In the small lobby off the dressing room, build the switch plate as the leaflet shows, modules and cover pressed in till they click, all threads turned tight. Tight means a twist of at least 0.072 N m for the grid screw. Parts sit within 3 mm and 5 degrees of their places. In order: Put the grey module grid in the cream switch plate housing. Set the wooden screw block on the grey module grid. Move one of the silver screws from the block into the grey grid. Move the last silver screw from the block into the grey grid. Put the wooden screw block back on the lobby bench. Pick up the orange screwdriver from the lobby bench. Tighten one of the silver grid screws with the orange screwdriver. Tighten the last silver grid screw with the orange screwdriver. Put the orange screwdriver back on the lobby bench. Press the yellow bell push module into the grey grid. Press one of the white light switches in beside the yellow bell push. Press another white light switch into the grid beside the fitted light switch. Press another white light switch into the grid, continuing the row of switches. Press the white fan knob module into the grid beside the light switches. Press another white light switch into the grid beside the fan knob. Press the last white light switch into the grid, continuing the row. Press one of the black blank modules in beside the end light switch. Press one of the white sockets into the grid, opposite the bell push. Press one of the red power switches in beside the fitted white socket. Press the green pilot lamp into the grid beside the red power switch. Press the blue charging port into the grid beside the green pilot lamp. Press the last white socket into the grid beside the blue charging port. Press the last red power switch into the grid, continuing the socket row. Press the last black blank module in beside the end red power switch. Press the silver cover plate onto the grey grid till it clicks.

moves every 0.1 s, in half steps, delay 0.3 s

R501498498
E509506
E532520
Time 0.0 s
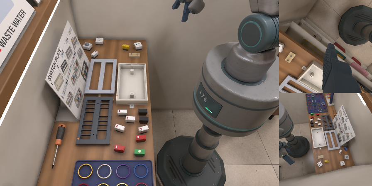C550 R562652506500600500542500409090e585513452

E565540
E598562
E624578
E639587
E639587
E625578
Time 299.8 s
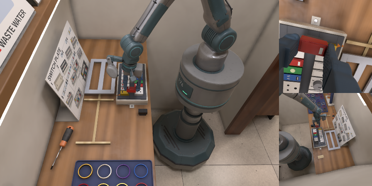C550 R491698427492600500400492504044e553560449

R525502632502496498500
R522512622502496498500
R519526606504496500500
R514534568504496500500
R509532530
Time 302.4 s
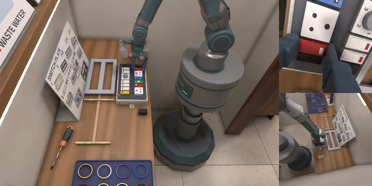C550 R498712470491600499400491498044e546562470

R502506498
R502500498500500502510
R502498498500500502508
hold
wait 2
R502494500
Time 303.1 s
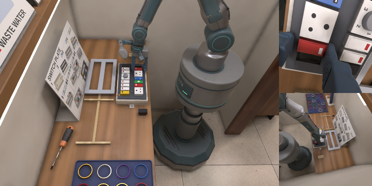C550 R498712470490600499400490498053e546562470

R500490500
R500480500
R502474496
R503472484
R504476466
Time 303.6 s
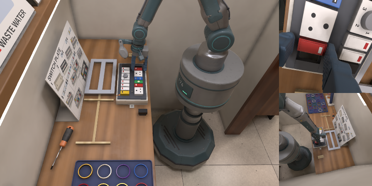C550 R497710470490599499401490498052e547561470

R508480432
R512484402
R512488383
R513494375
R513498371500500498500
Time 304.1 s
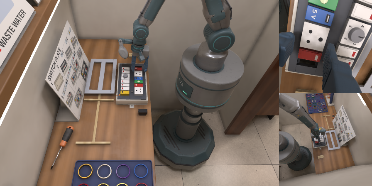C550 R499705457490599499401490498052e553558463

R513498371
R513500370
R512506374
R512516384
R509524400
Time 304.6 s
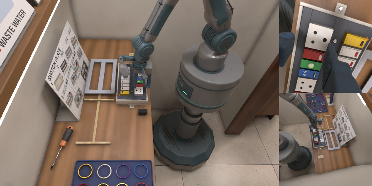C550 R502704424491600501400491498052e554560446

R508526430
R506522458
R503512482498502500500
hold
hold
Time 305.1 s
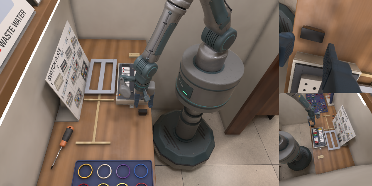C550 R504710401491600501400491498052e552566432

hold
hold
hold
R500498504
hold
hold
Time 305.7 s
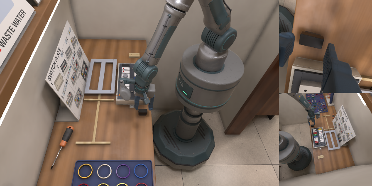C550 R504711401491600500400491499052e551567432

hold
R504504502500498500500
R504510502
R504518502
R504522502
R504520502
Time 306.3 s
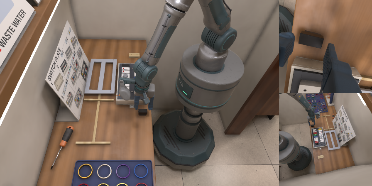C550 R504712401491600500400491498052e551567431

R502516500
R502512500
R502508502500500500460
R502502502500500500460
R502498502500500500460
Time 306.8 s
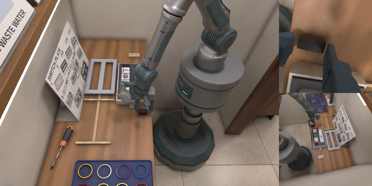C550 R504717401491600500400491498052e548570429

hold
hold
R502498502500500500460
R502496502500500500490
R502486504500500500490
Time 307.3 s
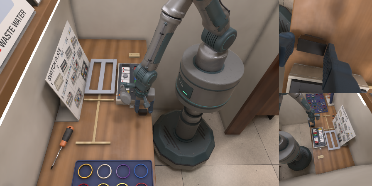C550 R505718401491600500400491498045e547570429

R501472512498500500490
R498448542
R494430574500500500500
R493426600
R492434614
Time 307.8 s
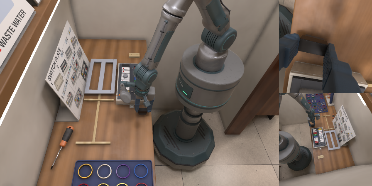C550 R505714403491600500400491498044e550566433

R491454624
R491472630
R491488632
R489496634502500500500
R491500634
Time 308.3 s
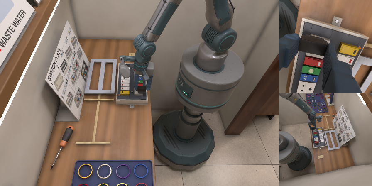C550 R502699430491600499400491498044e559556453

R491502632
R493512622
R494526604
R496534566
R498532530
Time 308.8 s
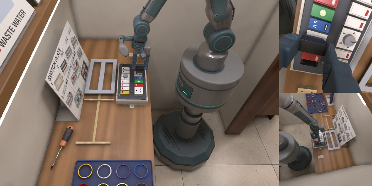C550 R499698464491600498400491498044e558556468

R502520506
R502506500
R502498500500500500500
hold
hold
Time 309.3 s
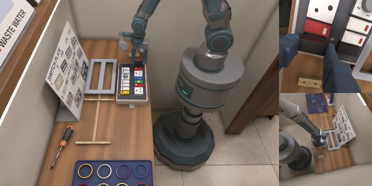C550 R498706476491600500400491498044e552559472

hold
hold
R504498498
R504498496
hold
hold
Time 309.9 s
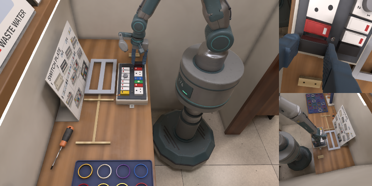C550 R498706477492600499400492498044e551559473

hold
R502504498502500502500
R502510498504500504500
R502516498
R502518498502500502500
R502520500500500502500
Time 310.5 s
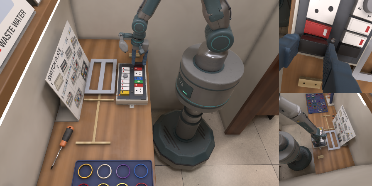C550 R498707476490600501401490498044e551560472

R504518498
R504518498
R504516498
R504514498
hold
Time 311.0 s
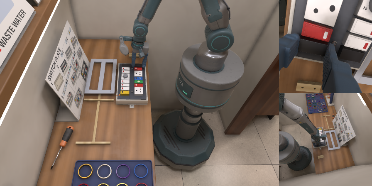C550 R498711476489599501401489497044e547562472

hold
R504504498
R504500498500500502510
R504498498500500502508
hold
R504498498
hold
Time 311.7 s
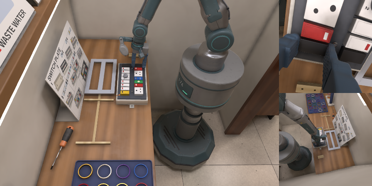C550 R498712476490599501401490497047e546562472

R502496498
R500492498
R500482498
R500474500500498500500
R496474504500490502500
R485480507500480504497
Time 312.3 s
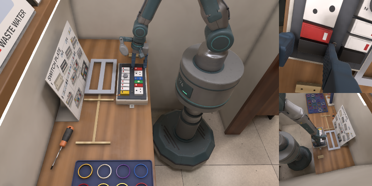C550 R497711476489599501401489497052e548561472

R471484511499466506500
R457486516499452510500
R450488522495442511500
R446488524494438511496
R443492524493434510500
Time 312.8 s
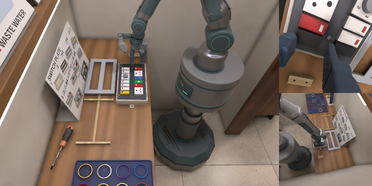C550 R493706478486599498403486479049e550560474

R439496523492432509497
R436502525490428510500
R437506526490426510497
R441514524489426508500
R446518523488428506500
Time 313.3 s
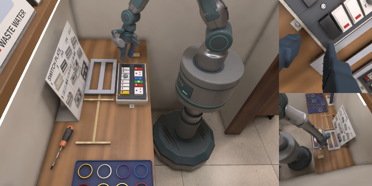C550 R477704484483597482432476431042e542567483

R455522522487436504500
R463524519488444502500
R475520512492460503500
R484512505496476502497
R496504502500488502500
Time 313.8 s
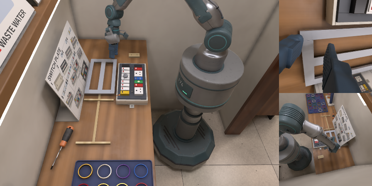C550 R462709490496593464487464408039e527583493

hold
R502498498500500500500
hold
R502498500
hold
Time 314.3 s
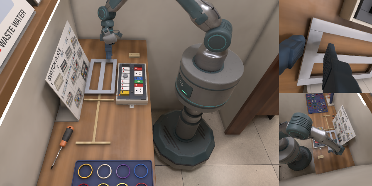C550 R459712492501592461503461408036e524587495

hold
hold
R502502498
R503508496
R503516496
R502520498
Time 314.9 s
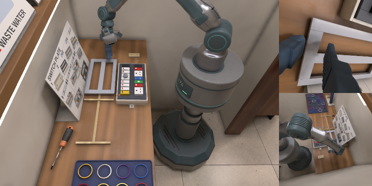C550 R459712492501592461502461408036e524588495

R502520500
R504516501
R504512501
R502506500
hold
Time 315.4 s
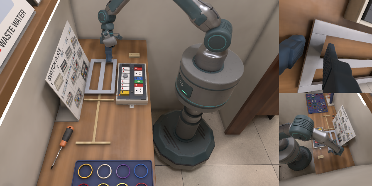C550 R459718492501592461502461408036e522591496

R502498500
R504496501500500502464
hold
R502496498
hold
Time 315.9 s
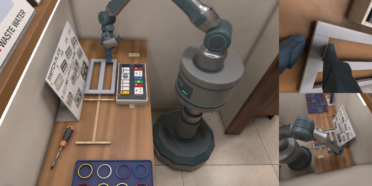C550 R459719492501592461503461408036e521591496

hold
R502488498
R502476498
R502452498
R509434497
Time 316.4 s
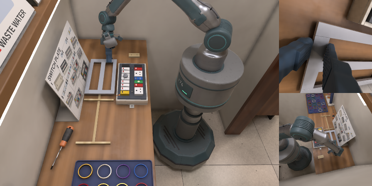C550 R459718492501592460503460408024e522591496

R532432491
R560446482
R582468473498500500500
R592484470
R596494469496500497500
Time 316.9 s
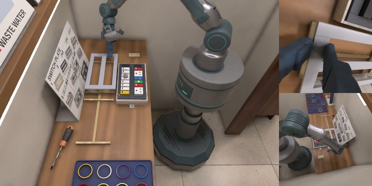C550 R465705490500592461503461408024e530580493

R596496469
R598498469
R596498469
R584502471
R566508478
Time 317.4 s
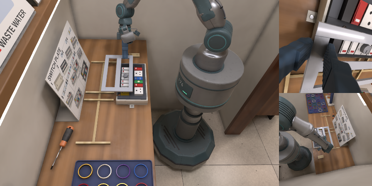C550 R489704483500592460502460408024e542568489

R538512488
R515510494
R504504499
hold
hold
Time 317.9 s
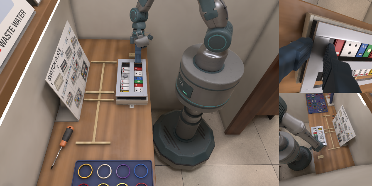C550 R503706478501592460502460408024e547565488

hold
R502498500
R502500500
R502502500
R502504500500500502500
R502504500
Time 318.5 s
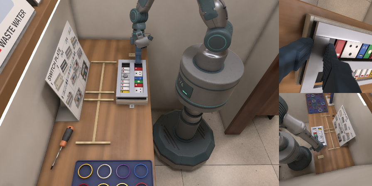C550 R503707478501592460502460408024e546565488

R504504499
R504504499
R502502498502500500500
hold
hold
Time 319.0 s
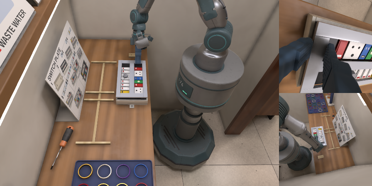C550 R503708478501592460502460408024e545566489

hold
R502498500500500500513
hold
hold
hold
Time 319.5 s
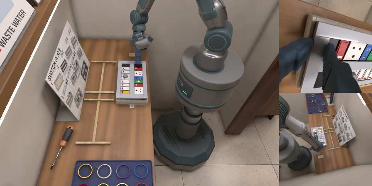C550 R503709478501592461502461408025e545566488

hold
R502496498
R503494496
R503488496
R503484496502502500503
R500484490504514501500
R497486477508532499510
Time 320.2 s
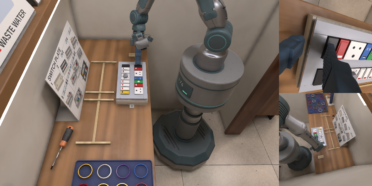C550 R503708478501592461502461408037e546565488

R494490467512550497500
R492494460516562497505
R491498459516566495500
R492498461515562495505
R492498465513558494500
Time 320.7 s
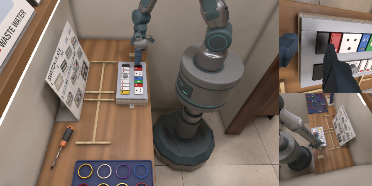C550 R502705473493595469477468408050e551560480

R494496465510554493504
R496498467507552493500
R496498470507550492505
R496498470507550490500
R496498468506550490505
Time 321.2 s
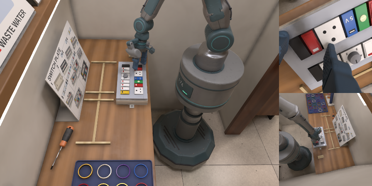C550 R499706463487598487431481430061e553558469

R495498465505554489500
R497500464505556487505
R498506464504556486500
R499512468502552488500
R501514482499532492500
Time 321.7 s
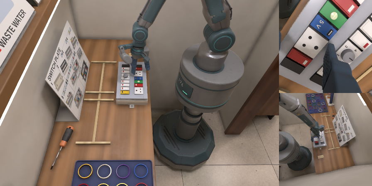C550 R498706455493600498405493469074e550560461

R502514494
R502516500
R502516500500500502500
R502514500
R502514500
